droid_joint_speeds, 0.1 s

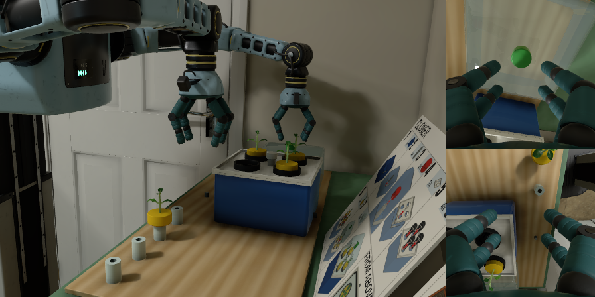R joints 100 31 -94 116 -83 86 95, 382 -49 1058, 2 1 -100, -98 18 -1, 56, tips 19 -36 131, 19 36 131, -19 36 131, -19 -36 131. L joints 101 45 -112 73 -78 78 30, 566 310 1006, 0 -1 -100, 100 9 0, 49, tips 18 32 131, 19 -33 131, -19 -33 131, -19 33 131. Torso joints 764. Base. Camera 554 -832 1219, -16 96 -22, 99 17 3

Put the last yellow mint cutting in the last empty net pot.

[-0.05, 0.74, -0.51, 0.76, -0.49, -0.33, 0.00, 0.50, 0.000, 0.000, 0.000, 0.000, 0.000, 0.000, 0.000, 0.000, 0.000, 0.000, 0.000, 0.000, 0.01, 0.00, 0.01, -0.01, 0.01, 0.02, -0.01, 0.56, 0.000, 0.000, 0.000, 0.000, 0.000, 0.000, 0.000, 0.000, 0.000, 0.000, 0.000, 0.000, -0.010, 0.000, 0.000, 0.00]
